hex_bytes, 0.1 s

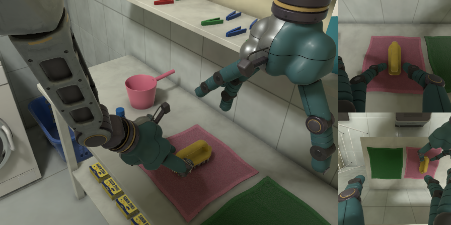R 206 403 490, 0 100 0, -62 0 79, 202, tips 0 -119 232, 37 164 206, 0 116 235, -37 164 206. L 30 668 672, 55 70 44, 62 0 -78, 52, tips 0 42 232, 37 -164 207, 0 -39 235, -37 -164 207. Camera 753, 0 60 80, 100 -1 0

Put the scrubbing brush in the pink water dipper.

800800800800800800000800800800800800800800800800800800800800800800800800800C8D80080080080080080080080E800800800800
